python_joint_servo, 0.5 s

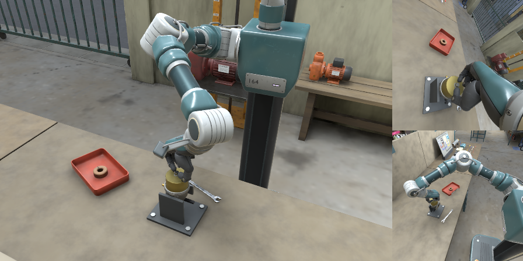R joints 111 10 -123 66 -65 111 -10, 568 -94 134, 0 0 -100, -57 -82 0, 7, tips 17 32 106, 18 63 108, 6 43 74, -10 40 66, -22 39 59. Torso joints 576. Camera 1126 169 686, -77 -30 -56, -37 93 1
arm.servo_j([1.935, 0.175, -2.139, 1.145, -1.133, 1.933, -0.181])
arm.gripper.move(0.007)
arm.move_thumb(0.017, 0.032, 0.106)
arm.move_index(0.018, 0.063, 0.108)
arm.move_middle(0.006, 0.043, 0.074)
arm.move_ring(-0.010, 0.040, 0.066)
arm.move_little(-0.022, 0.039, 0.059)
torso.move(0.576)

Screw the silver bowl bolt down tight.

arm.servo_j([2.074, 0.380, -2.132, 1.704, -1.661, 1.571, -0.895])
arm.move_thumb(0.018, 0.032, 0.106)
arm.move_little(-0.021, 0.039, 0.059)
